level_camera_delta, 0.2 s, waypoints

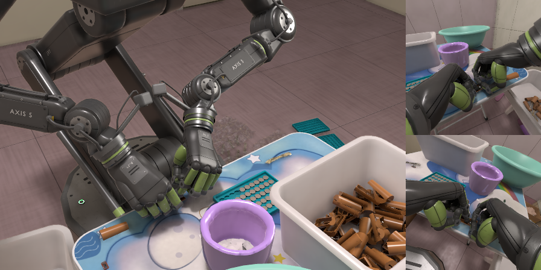R -67 617 621, 27 94 22, 64 -1 -77, 0, tips 17 39 104, 21 51 106, 7 44 66, -10 42 59, -21 41 53. L -50 609 636, -43 80 -42, -46 20 86, 0, tips 21 -44 81, 17 -49 125, 6 -44 75, -10 -40 66, -22 -39 60. Camera 624, 0 59 81, 100 0 0

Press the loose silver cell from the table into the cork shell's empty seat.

R500501500500500500500t501512494i501490494m499500498r500500498l500501499 L503516503503499499500t500500500i497490503m500500500r500500500l500500501
